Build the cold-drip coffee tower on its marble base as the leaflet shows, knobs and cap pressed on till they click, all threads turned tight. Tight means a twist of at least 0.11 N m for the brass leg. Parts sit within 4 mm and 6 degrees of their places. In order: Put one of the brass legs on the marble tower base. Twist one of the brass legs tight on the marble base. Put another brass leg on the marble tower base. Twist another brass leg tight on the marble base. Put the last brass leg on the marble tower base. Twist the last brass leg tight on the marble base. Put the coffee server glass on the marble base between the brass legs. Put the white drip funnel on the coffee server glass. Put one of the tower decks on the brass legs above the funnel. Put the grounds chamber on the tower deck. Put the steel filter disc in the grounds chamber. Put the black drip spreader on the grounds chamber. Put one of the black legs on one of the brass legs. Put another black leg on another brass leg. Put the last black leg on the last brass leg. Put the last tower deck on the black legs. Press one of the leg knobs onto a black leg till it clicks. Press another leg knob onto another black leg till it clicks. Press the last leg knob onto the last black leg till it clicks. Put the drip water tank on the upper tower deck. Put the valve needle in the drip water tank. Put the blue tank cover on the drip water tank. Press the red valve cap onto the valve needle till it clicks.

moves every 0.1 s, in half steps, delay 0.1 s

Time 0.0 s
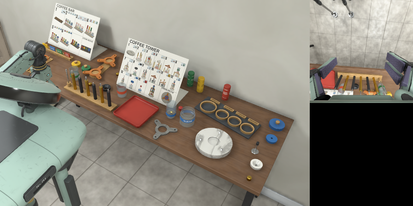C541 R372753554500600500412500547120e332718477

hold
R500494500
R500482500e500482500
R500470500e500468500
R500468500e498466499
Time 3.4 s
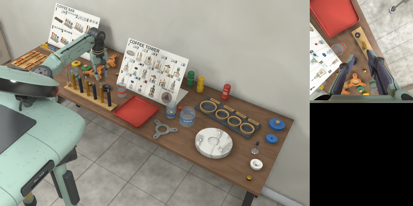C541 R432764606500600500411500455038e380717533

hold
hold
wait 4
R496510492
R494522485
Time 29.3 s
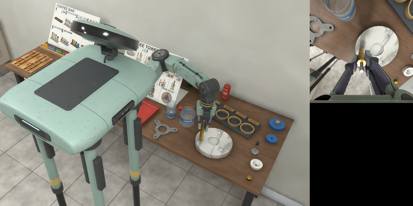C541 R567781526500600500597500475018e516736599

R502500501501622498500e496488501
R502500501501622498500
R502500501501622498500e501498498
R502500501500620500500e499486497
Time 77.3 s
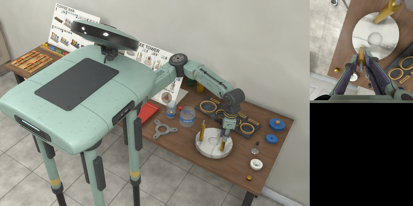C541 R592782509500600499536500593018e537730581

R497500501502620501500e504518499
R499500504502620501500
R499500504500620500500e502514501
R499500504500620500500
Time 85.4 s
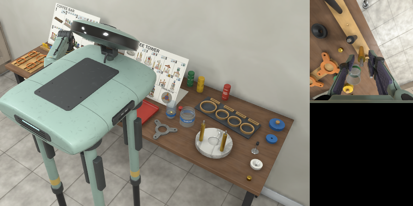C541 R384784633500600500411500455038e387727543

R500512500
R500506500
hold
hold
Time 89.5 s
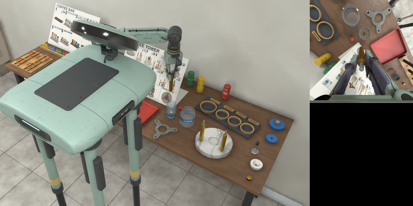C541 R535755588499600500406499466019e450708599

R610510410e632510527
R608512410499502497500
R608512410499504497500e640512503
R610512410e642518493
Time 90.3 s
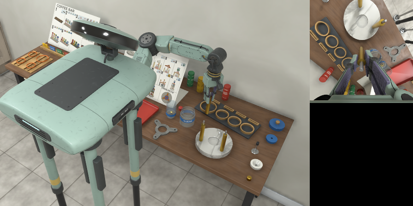C541 R581761550499600500405499470019e508711596

R566556448499502497500e571524471
R542556468e544522483
R522544484
R509530497
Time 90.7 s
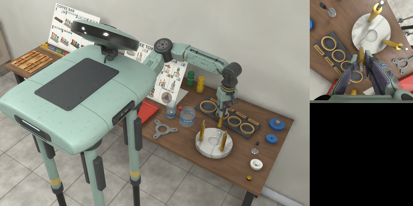C541 R593772540499600500404499471019e519715591

R502518501
R499510502
R499504502
hold
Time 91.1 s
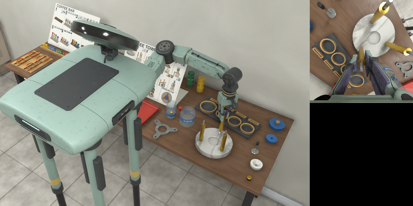C541 R594776539500600500404500471019e520717591

hold
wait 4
R500502500
R499504497
R497506497
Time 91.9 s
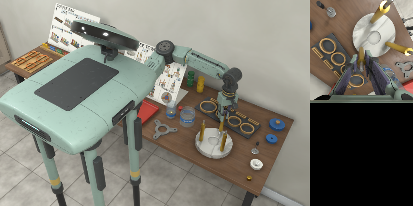C541 R594777539500600500404500471019e520717591

R496506499
R498506499
R500506500
R500506500
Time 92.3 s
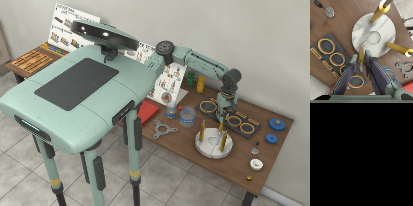C541 R593778539500600500404500471019e520718592

R500506500
R500506500
R500506500
R500504500
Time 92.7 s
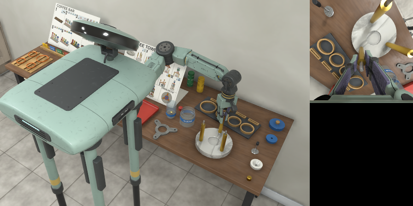C541 R593780539500600500404500471019e520719592

R500504500
R500504500
hold
hold
R500502500500546500500
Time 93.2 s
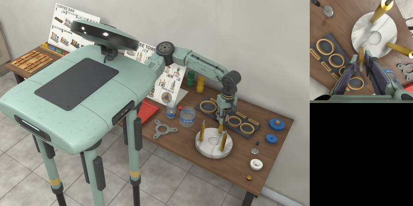C541 R593780539500600500404500471019e520719592

R502502501500594500500e505520504
R502502501500610500500
R500502500500612500500e505524504
R500502500500612500500
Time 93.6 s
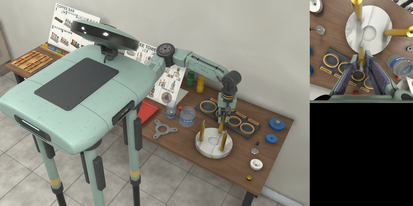C541 R594780539500600500403500524019e521723593

R500502500500614500500e505524504
R500502500500614500500
R500502500500612500500e503520503
R499502502500614500500
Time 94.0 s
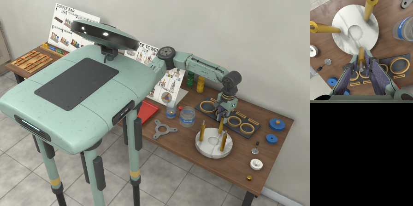C541 R594780539500600500452500588019e522728593

R497502501500612500500e501518503
R497502501500612500500
R497502501500612500500e501518503
R499502502500612500500
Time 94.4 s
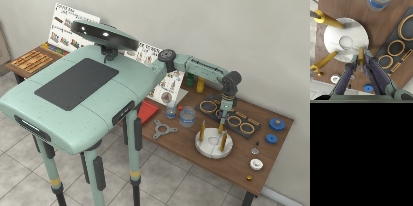C541 R594781538500600500534500594019e523732594

R499502502500614500500e504514499
R499502504502614501500
R499502504502614501500e502514501
R499502504502612501500
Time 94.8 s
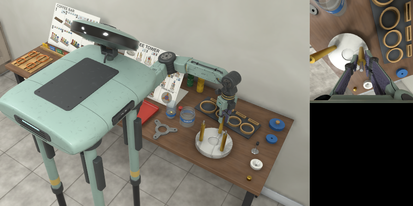C541 R593781538500600500592500538019e524735594

R499502504500610500500e496484501
R499502504500612500500e493478502
R499502504500612500500
R501502504502610501500e502512501
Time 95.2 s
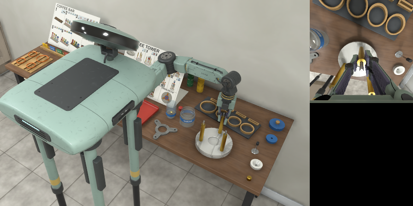C541 R593781538500600499590500456019e523734594

R501502504502612501500e503506499
R501502504500610500500
R501502504500610500500e496484501
R501502503500614500500e496480501
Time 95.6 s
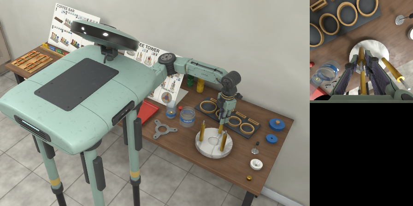C541 R593781539500600499529500404019e524737594

R501502503503606499500
R501502503502568501500e503504499
R501502503500524500500
hold
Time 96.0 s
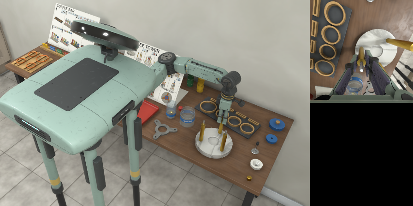C541 R593781539500600500461500408019e523735594

hold
R500500500500500500500
hold
hold
hold
R500500500500500500500
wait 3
R500502500500450500510
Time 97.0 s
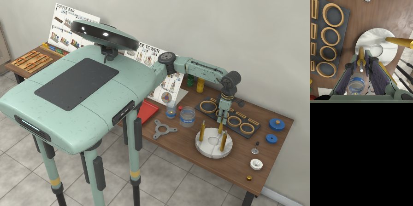C541 R593781539500600500459500409018e523735594

R501502503500400500505e498488499
R501502503502382501500
R500500500502380501500e496478499
R501500498500380500500
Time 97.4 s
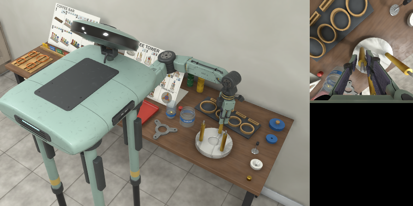C541 R593781539500600500526500403024e523733594

R500500500500378500500e494478500
R499500502500380500500
R500500500500380500500e494476498
R500500500500380500500
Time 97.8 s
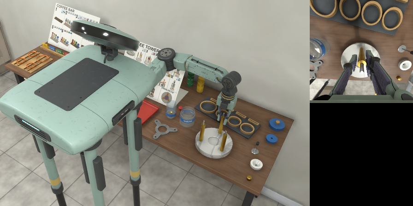C541 R593781539500600500596500471024e522728593

R500500500500380500500e495474496
R500500500500380500500
R498498499500382500500e496472494
R500500500500380500500
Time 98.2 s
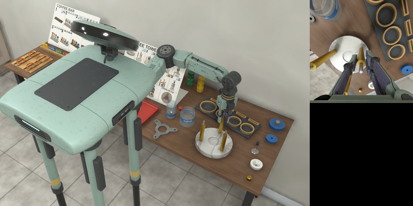C541 R593781539500600500582500557024e521722593

R500500500500382500500e494470494
R500500500500382500500
R500498500500378500500e498494499
R500500500500378500500
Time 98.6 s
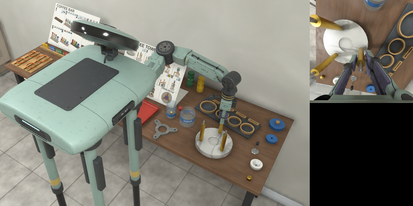C541 R593781539500600500519500598024e520718591

R502502501500380500500
R500500500500380500500e502506501
R500500500500380500500
R500500500500380500500
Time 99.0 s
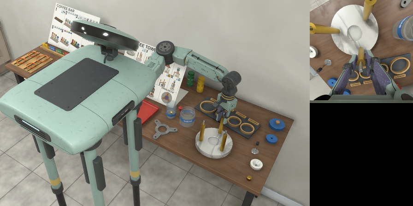C541 R593781539500600500428500569024e520718592

R500500500500378500500e500500500
R500500500500380500500
R500500500500398500488
R500500500500480500500
